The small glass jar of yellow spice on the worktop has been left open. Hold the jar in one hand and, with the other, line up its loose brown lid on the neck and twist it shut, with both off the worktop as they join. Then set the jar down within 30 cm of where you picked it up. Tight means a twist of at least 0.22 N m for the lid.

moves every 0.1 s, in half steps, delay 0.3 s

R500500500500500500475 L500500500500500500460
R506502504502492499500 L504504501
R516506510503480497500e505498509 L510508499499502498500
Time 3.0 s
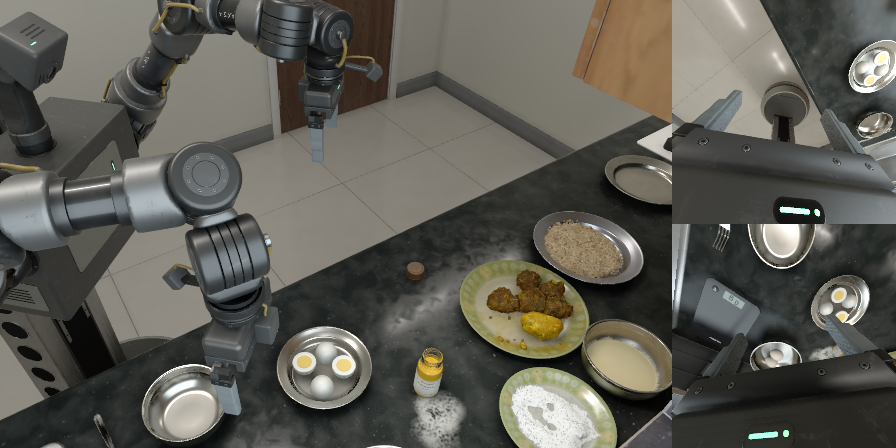C542 R471656349500600500520500598110e408589347 L495639461500600500480500402110e437585488

R539514517504456494500 L520520498499506496500e516504516
R564520523508428487500 L535532497499510496500e520508523
R580526531510412480500e534530495 L543540496498512494500e524512522
R583530529511406475500e539546477 L546544493497512492500e529518518
R579532529511408471500e535554465 L545544489497512492500e532522515
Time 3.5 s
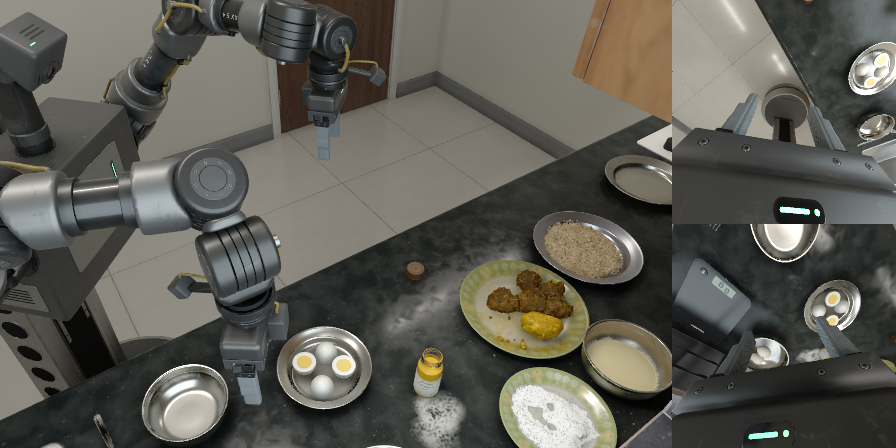C542 R478658352504600504491496599085e411590349 L499643461502600500476500403070e440587490

R575530528511410465500e530560456 L546542491497512492500
R570530527510412459500e520558451 L544542492497514492500
R566530527506414456500 L542542493497514492500
R563530525505416450500 L542542493497514492500
R559530525501418447500 L542544493496514493500
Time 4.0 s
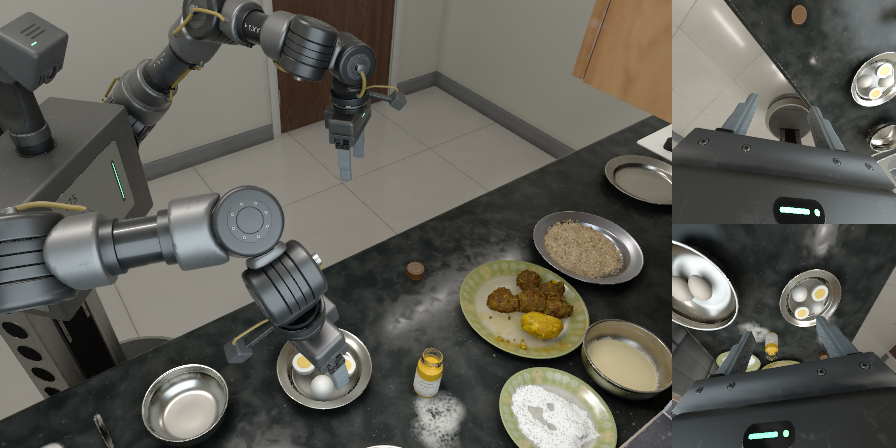C542 R498666359519595523421501562085e419603342 L510654459507600497466500406070e447593493

R556532522497420440500 L541546491496514493500
R551530521494426437500 L541546491496514493500e534538508
R546530518489430434500 L541546491497514491500e534540508
R544530517483434430500 L539546489495516491500e532540508
R539532517478440427500 L537546490495516491500e530540509
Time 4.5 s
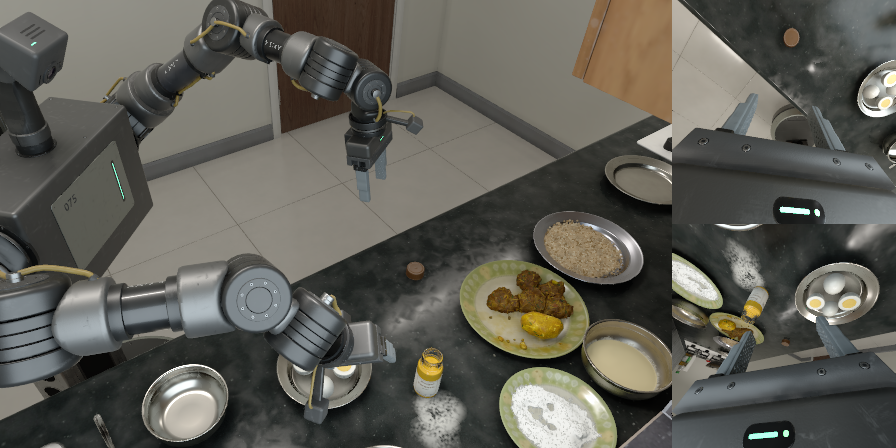C542 R513674365538582543410544497085e419615331 L521665457513599493454500411070e455601494

R537532515473444425500e493558460 L537548490496516493500e528546510
R533532512468450422500e494562462 L537548490495518491500
R531534511464454421500e496564468 L536550488493518492500
R528534510457460421500e499554477 L534550487493518492500
R526532508452466423500e499560479 L531550486493518492500
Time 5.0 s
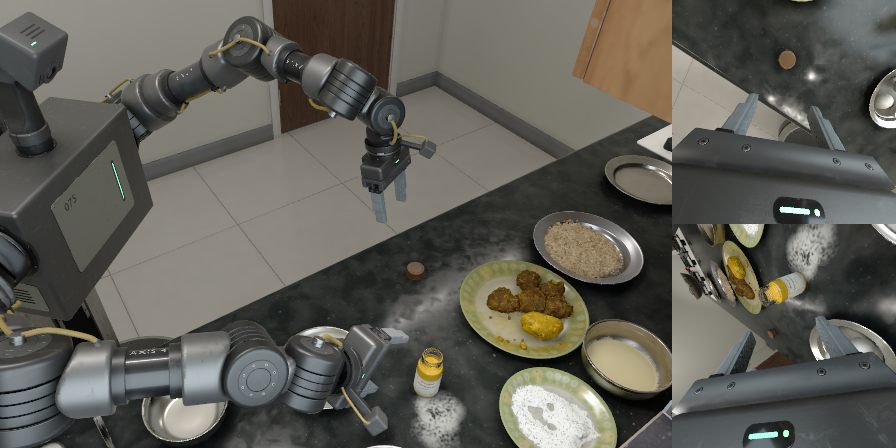C542 R523682369558561553466578447085e419628322 L531678454518598487442500419070e463611496

R523534507445472423500 L529550486493520492500
R520536504441478425500e502560487 L527552485491522492500
R518534503439484432500e504552492 L523550486493518492500
R515530501442490439500e508550497 L517548488494512496500
R511522501453496454500e506544498 L511536490
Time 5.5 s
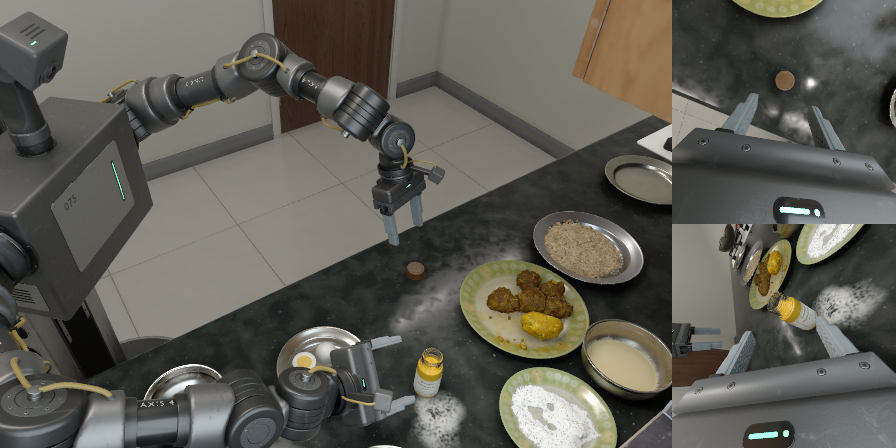C542 R529691371577539551531547417085e419642317 L539691450522595478429500430070e468621499

R504518501469498470500 L508524493
R502508499482500483500 L504510494499500498500e505516496
L499506498e504514501
R501500502
hold
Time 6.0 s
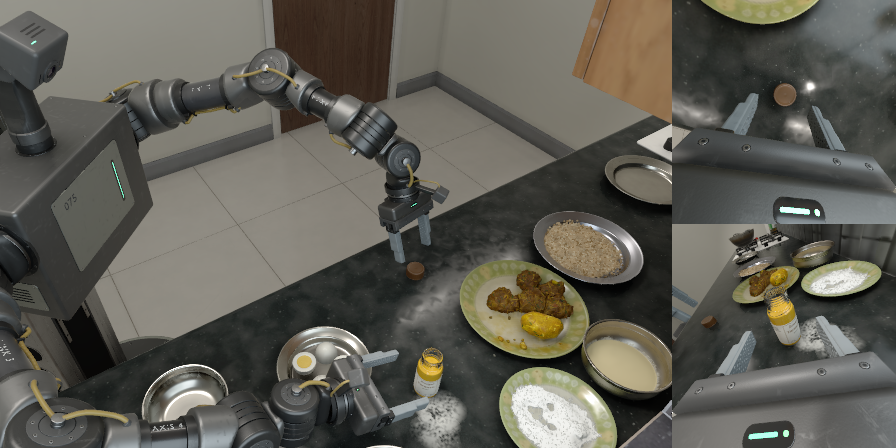C542 R532696371586526543544501410085e420651317 L542699448522594474425500434070e470627499

hold
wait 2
R508504506 L502508499
R519508513 L503516495
R537518522500498500500 L505534490
R551526527 L508546487
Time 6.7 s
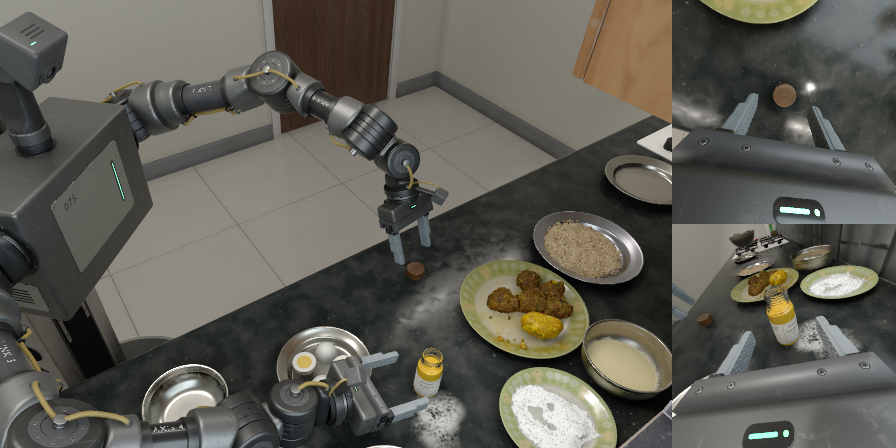C542 R533696371587526543544500410085e420652317 L542700448523594474425500434070e471628499

R551522527 L509546489
R540514520500500500488 L508532493502500499488
R523504511 L503516495
R511498507 L499506496500500500500
R504498501 L500502500
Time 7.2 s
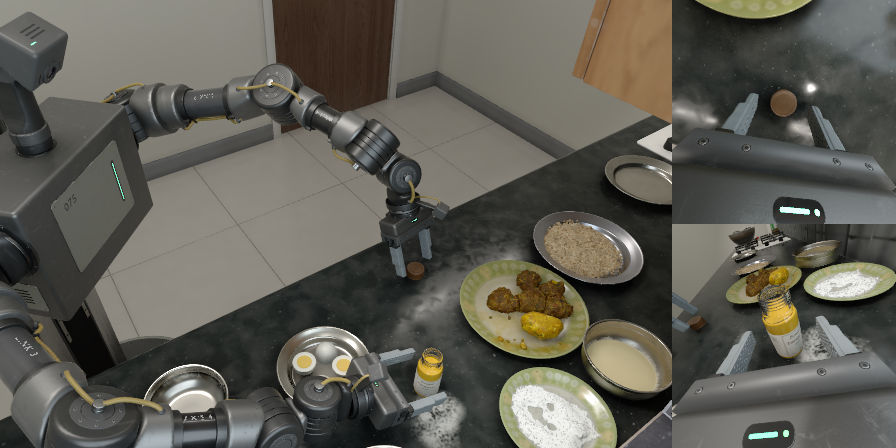C542 R543701377586526544545500411085e429657327 L544708445523594474425500434070e472635495

hold
hold
R498498501500500500460 L500500500500500500460
R498498501500500500460 L500498500500500500460
R500498500500500500460 L500500500500500500460
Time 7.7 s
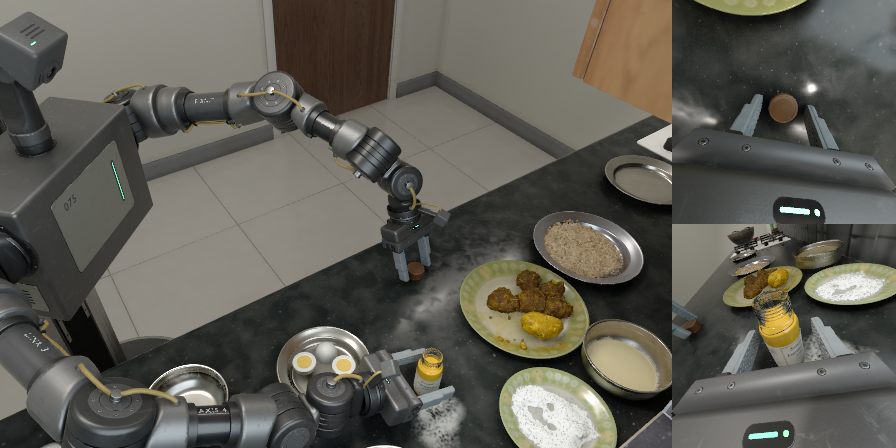C542 R545701378586526544545500411073e431658328 L544710445522594475425500434058e472636494

R500500500500500500460 L500500500500500500490
R500500500500500500490 L500500500500500500490
R500500500500500500490 L500500500500500500490
R500500500500500500490
hold
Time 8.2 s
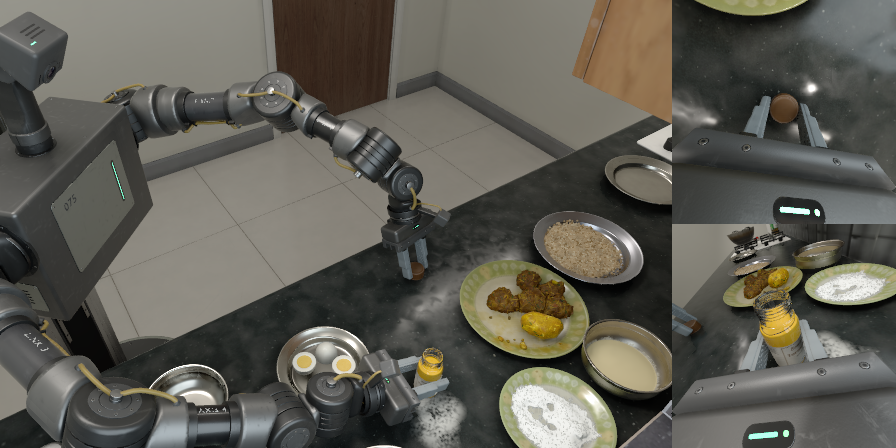C542 R545701378586526544545500411041e430658328 L544710445522594475425500434038e472637494

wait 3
R499486503 L498484501
R494468508 L496466499
R482444527 L486434496
R466432549 L474412492500498500500
R452440571e490446495 L462398487500494500500
R443460582e497454503 L453402484500492500500
R439482590e503474508 L445408480500492500500
R440490592e509484514 L438416478501492502500
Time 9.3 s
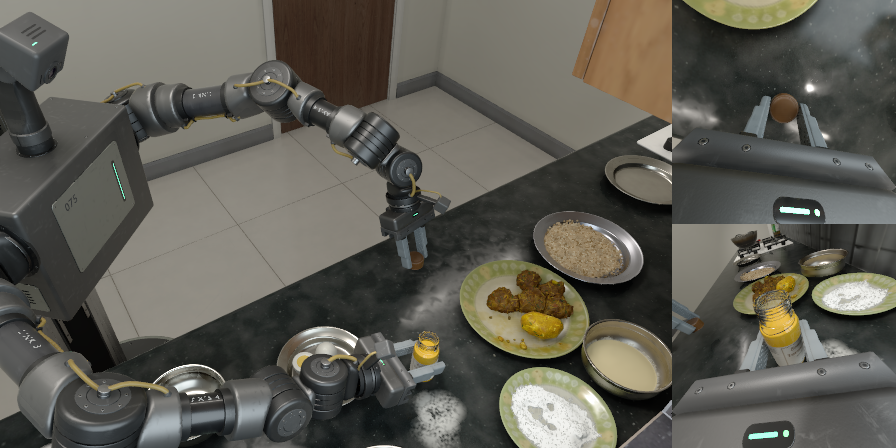C542 R539689387586526543545500411041e428648326 L539694443523594475426500432038e469626495

R438500592 L428424473501492502500
R438502592 L421432471500492500500e470440510
R438508592 L412446470500490500500e470446512
R439510590 L410460469501490502500
R444514586 L417488471501490502500
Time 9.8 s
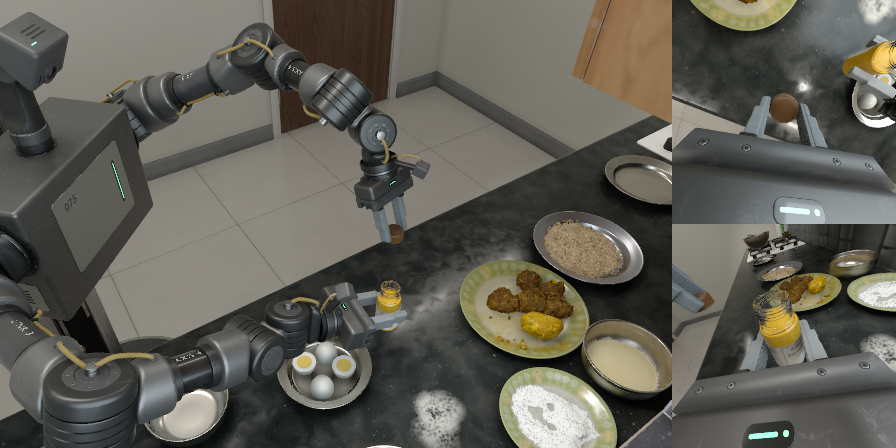C542 R525687407586526543545500411041e431644330 L525674438525594477431500427038e462609499

R449514576 L430512473500492500500
R463512559e523502537 L456528483500494500500
R472510543 L479528492
R485504524 L494518500
R491502511 L498508501
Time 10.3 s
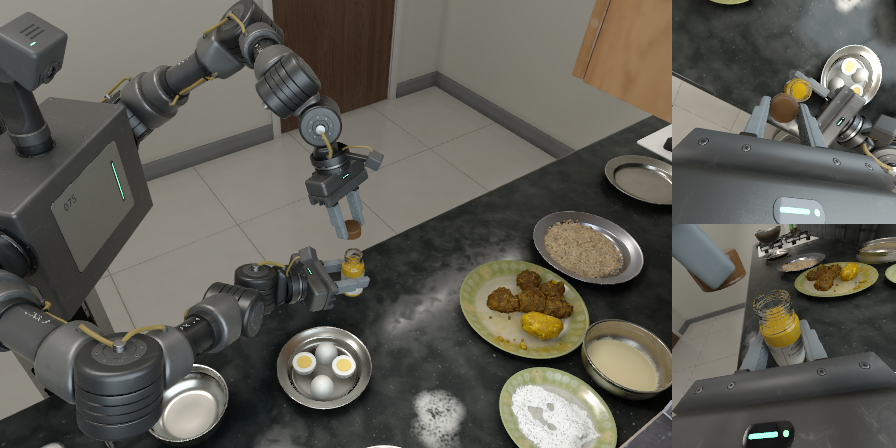C542 R510690428586526543545500411041e437645339 L505670430527594479437501422038e459604500

hold
hold
hold
hold
L502500499
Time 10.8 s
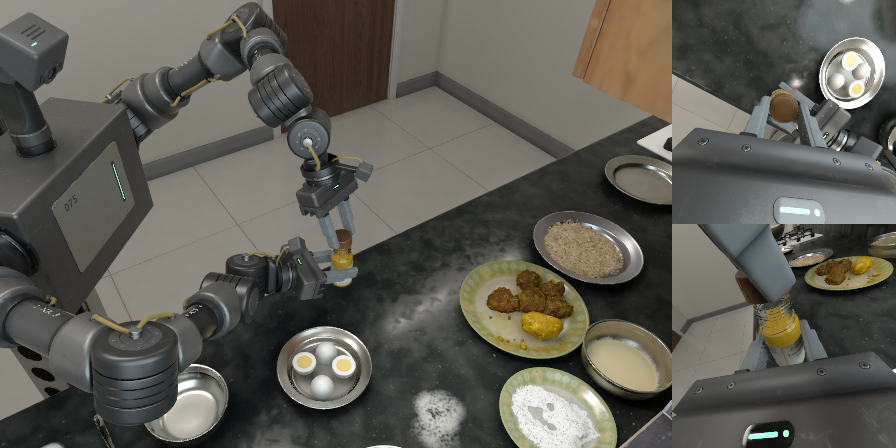C542 R507691433586526544545500411041e438645341 L504673430527594479438501422038e460605501

L502504499
L500508500
L500508500
L501508502
L501508502
L500510500
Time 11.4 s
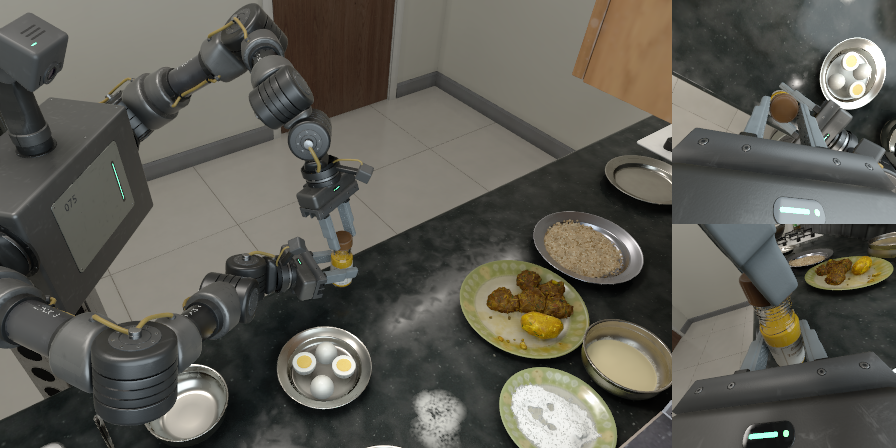C542 R508691433586526544545500411041e438645341 L504674430527594479438501422038e460606501

L500510500
L500512500
R500498500 L500498500
hold
hold
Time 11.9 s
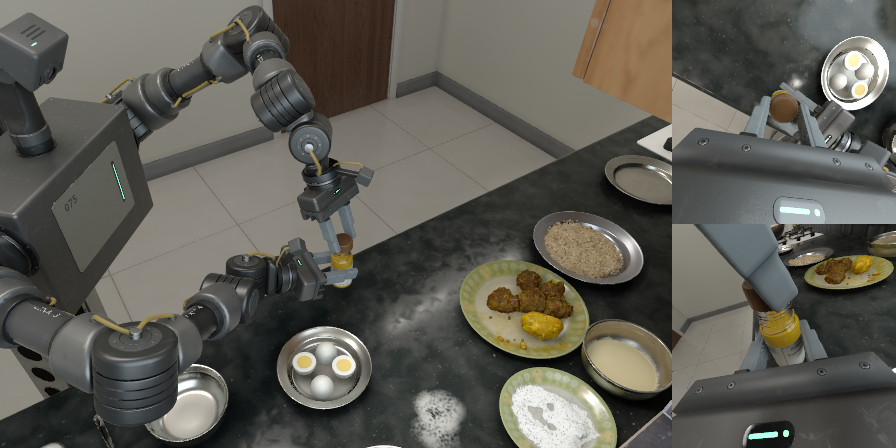C542 R508692433586526543545500411041e438646341 L504676430527594479438500422038e461607501

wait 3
L498498501
L498496501
L498494501
L498498501
L498504501
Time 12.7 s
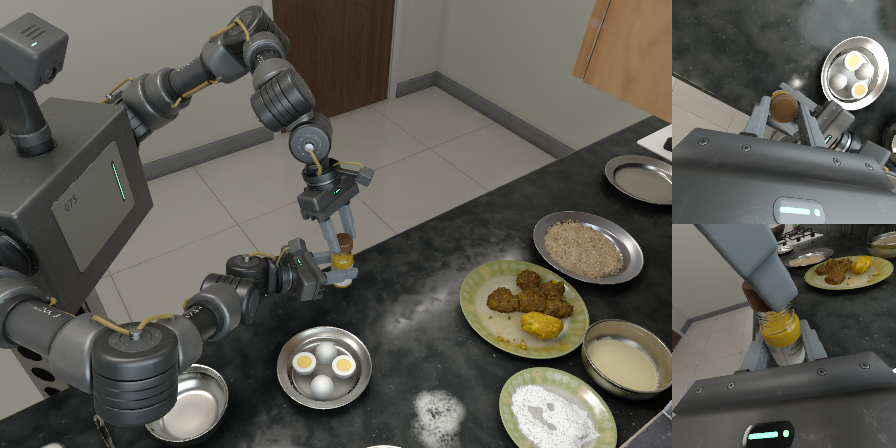C542 R508692433586526544545500411041e438646341 L504675430527594479438501422038e461607501

L498510501
L500512500
L500512500
L500512500
L498510501
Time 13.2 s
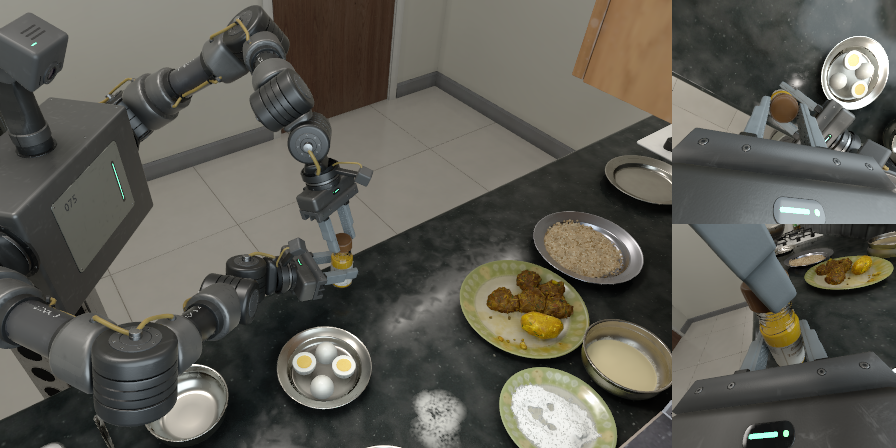C542 R508692433586526544545500411041e438646341 L504677430527594479438501422038e461608501

L498508501
hold
L500504500
hold
hold
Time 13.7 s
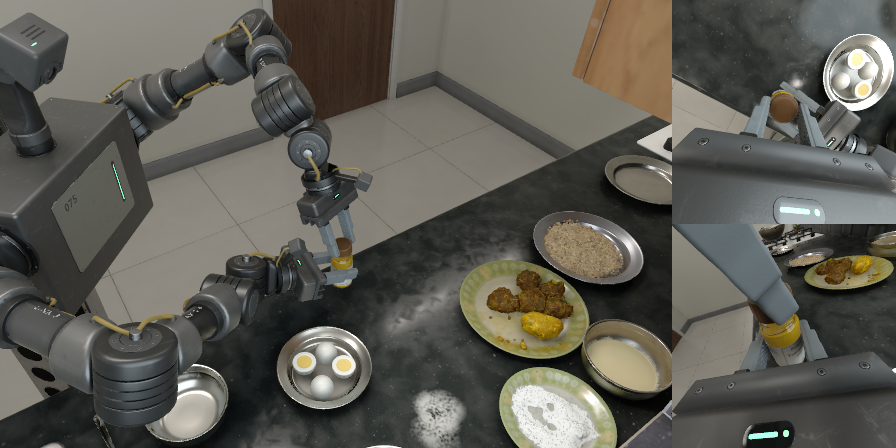C542 R508692433586526544545500411041e438646341 L504679430527594479438501422038e462609502

R500498500 L500500500
hold
L498500501
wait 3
L500500500500500500511
R500500500
hold
R498500501 L498500501
L498500501504500505500
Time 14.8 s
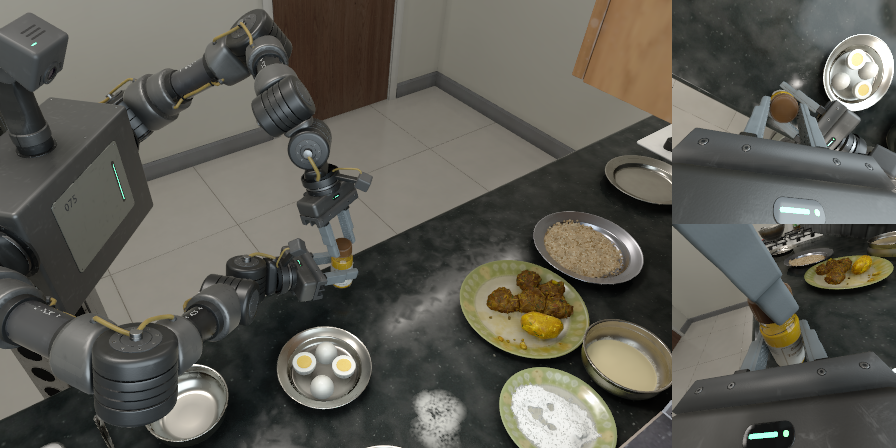C542 R508692433586526544545500411041e438646341 L504679430527594479438501422046e462609502

L498502501512500517500
L498504501520500527500e477494419
L498504501525500532500
L498502501525500530500e458504379
L497500499518500523500
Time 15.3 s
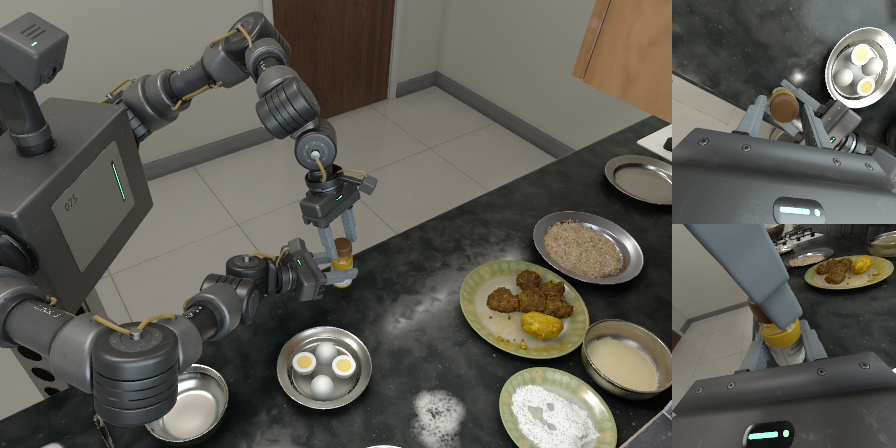C542 R508692433586526544545500411041e438646341 L504680431514598489438500422049e460609494

L498496501511500513460
L498498501504500507460
L499500503501500502460
L498500501500500500460
L498500501500500500490
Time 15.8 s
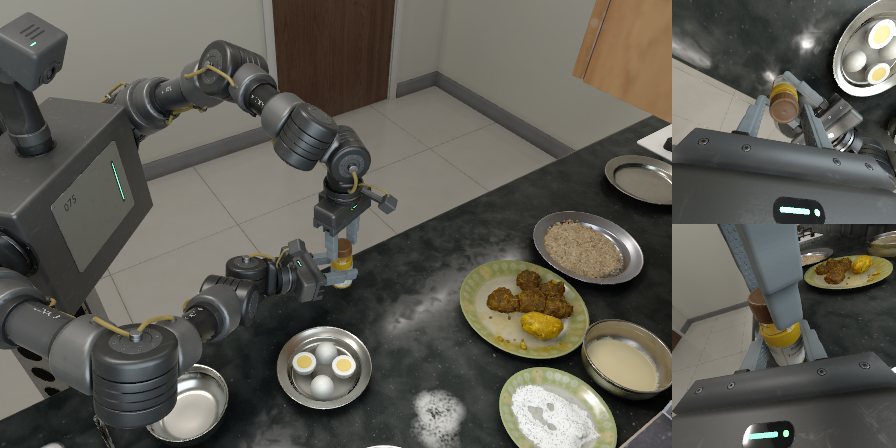C542 R508692433586526544545500411041e438646341 L503679431499600500438499422040e453611472

L500500500500500500490
L500500500500506500490
L500502500500528500500
L498502501500554500500
L498502501500582500500
